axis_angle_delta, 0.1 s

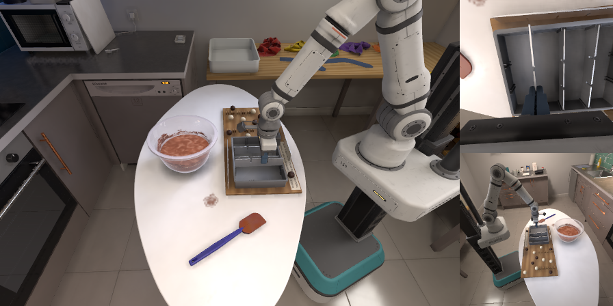R 446 -171 96, -1 1 -100, -40 -92 0, 1. Base. Camera 818 307 688, -32 -65 -69, -90 44 1

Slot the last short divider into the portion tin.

position: -0.2 0.2 -0.1; gripper: 0.0
base: 0.0 0.0 0.0
